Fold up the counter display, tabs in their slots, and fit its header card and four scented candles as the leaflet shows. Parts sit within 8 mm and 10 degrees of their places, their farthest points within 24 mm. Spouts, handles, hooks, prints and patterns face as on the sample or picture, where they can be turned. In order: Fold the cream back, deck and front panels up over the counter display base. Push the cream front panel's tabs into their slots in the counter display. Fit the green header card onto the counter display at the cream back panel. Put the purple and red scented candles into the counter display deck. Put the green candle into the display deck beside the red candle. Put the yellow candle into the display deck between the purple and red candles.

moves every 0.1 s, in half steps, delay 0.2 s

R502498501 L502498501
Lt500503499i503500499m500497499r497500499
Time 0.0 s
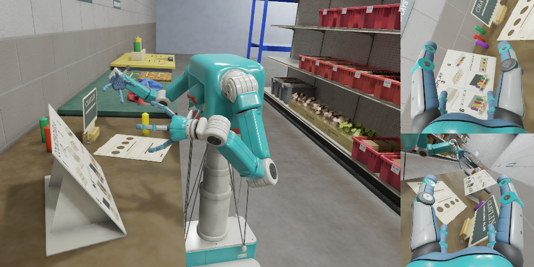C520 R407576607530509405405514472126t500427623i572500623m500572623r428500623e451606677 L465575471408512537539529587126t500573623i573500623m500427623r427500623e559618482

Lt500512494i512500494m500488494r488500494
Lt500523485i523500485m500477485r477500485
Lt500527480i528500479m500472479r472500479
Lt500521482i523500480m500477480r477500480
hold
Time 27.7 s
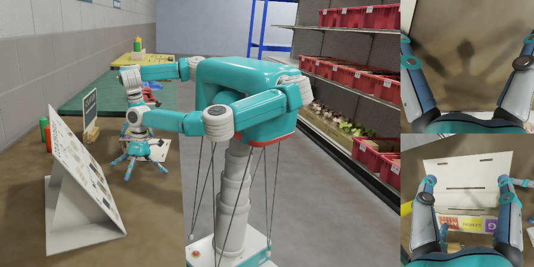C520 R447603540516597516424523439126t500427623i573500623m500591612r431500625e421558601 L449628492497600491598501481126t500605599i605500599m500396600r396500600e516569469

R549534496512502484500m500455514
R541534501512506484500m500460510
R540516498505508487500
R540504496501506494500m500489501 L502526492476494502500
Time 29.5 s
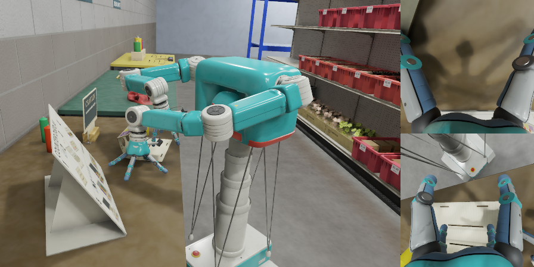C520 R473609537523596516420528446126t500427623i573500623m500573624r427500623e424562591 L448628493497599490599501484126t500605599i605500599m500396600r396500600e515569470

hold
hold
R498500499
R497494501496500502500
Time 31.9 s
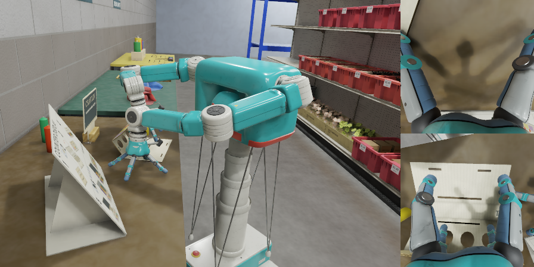C520 R450611541521598504428518433126t500427623i573500623m500572623r427500623e421561609 L448628493497599490599501484126t500605599i606500598m500396600r396500600e515569470

R512482491523504497500
R512482491522502499500
R510484492516502500500
R515492495510504499500 Li479500520
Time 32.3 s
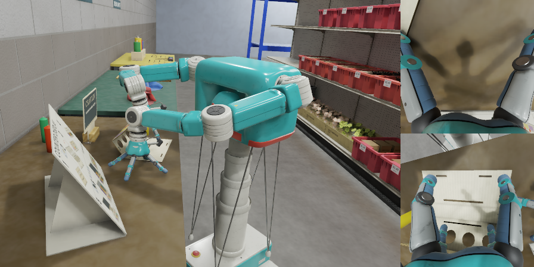C520 R453607540522596517427528438126t500427623i573500623m500572623r427500623e421560601 L448628493497599490599501484126t500605599i606500598m500396600r396500600e515569470

R531498495503508499500
R539502493497510501500 Li478500520
R541504494496508502500
R537504496496508500500
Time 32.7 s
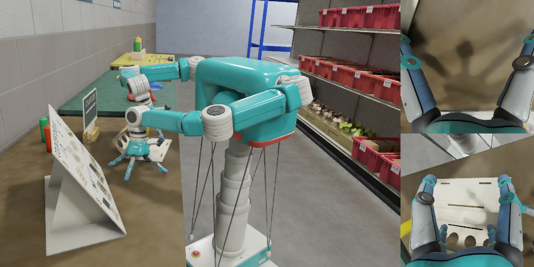C520 R458606538523595522424531443126t500427623i573500623m500572623r427500623e422559595 L448628493497599490599501484126t500605599i605500598m500396600r396500600e515569470

R533504496496506500500
R531506495496504500500
R528508496496504500500 Li478500520
R524508498497504501500
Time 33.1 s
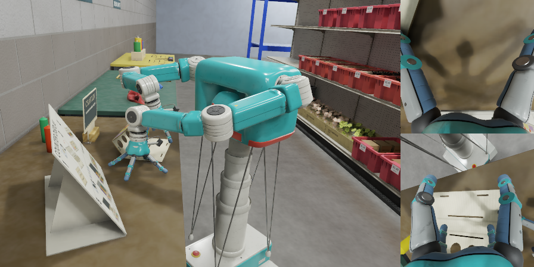C520 R467607537523596518421529446126t500427623i573500623m500572623r427500623e423560594 L448628493497599490599501484126t500605599i605500598m500396600r396500600e515569470

R520506498
R513504498
R505502499 Li477500520
hold
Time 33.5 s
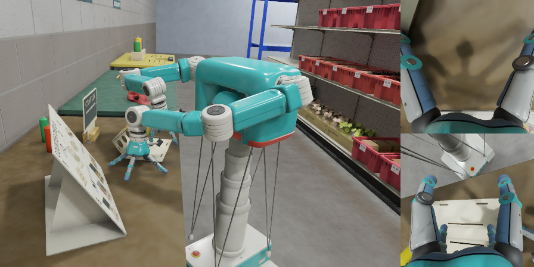C520 R472609537523596515420527447126t500427623i573500623m500572623r427500623e424562591 L448628493497599490599501484126t500605599i605500598m500396600r396500600e515569470

hold
hold
R484478504495498501500
R468458507489494503500
R456444511486492503500
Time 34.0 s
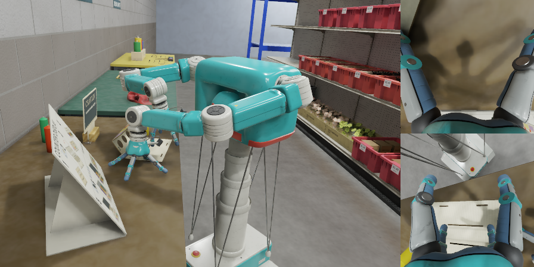C520 R473609537523596516420528447126t500427623i573500623m500572623r427500623e424562591 L448628493497600491599501484126t500605599i605500599m500396600r396500600e515569470

R449440512485490505500
R436446511485492505500
R423458512488494505500 Li478500520
R412476511492494502500
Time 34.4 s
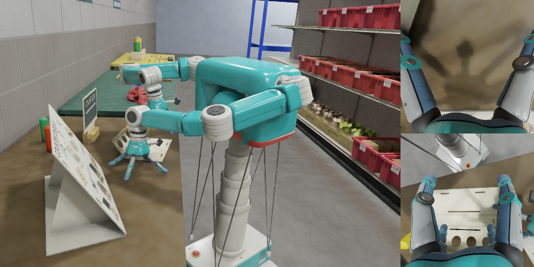C520 R464598539519598507422520440126t500427623i573500623m500572623r427500623e421556599 L448628493497600491599501484126t500605599i605500599m500396600r396500600e515569470

R406492509495496501500
R406504509496498502500
R413514509496498502500
R431530506498498499500 Li477500521
